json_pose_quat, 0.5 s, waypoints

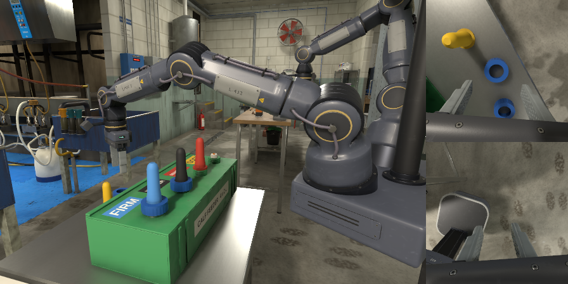R 422 -219 256, 0 0 -100, 41 -91 0, 42. L 610 488 108, 0 0 -100, 100 -1 0, 73. Base. Camera -215 736 382, 77 -59 -23, -61 -79 0
{"right": {"position": [0.422, -0.219, 0.256], "rotation": [0.000, 0.978, 0.207, 0.002], "gripper": 0.042}, "left": {"position": [0.610, 0.488, 0.108], "rotation": [0.000, 0.712, 0.702, 0.000], "gripper": 0.073}, "base": [0.000, 0.000, 0.000]}

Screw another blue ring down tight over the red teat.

{"left": {"position": [0.609, 0.488, 0.026]}}
